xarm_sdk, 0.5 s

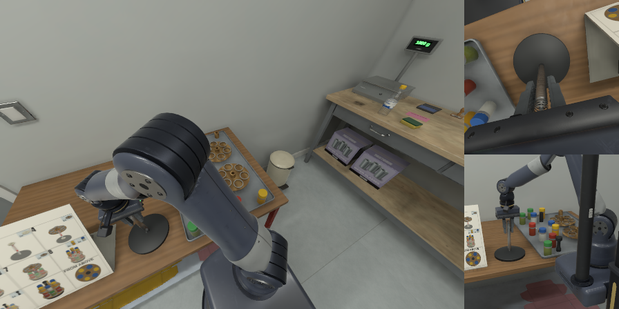R 372 332 135, 0 0 -100, 0 100 0, 23. Base. Camera 13 118 708, 63 -32 -71, -45 -89 0
arm.set_servo_cartesian([371.7, 331.7, 135.2, -179.9, 0.0, 179.9])
arm.set_gripper_position(180)
base.move(0.0, 0.0, 0.0)

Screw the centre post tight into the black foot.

arm.set_servo_cartesian([371.7, 331.3, 134.8, -180.0, 0.1, 202.8])
arm.set_gripper_position(56)
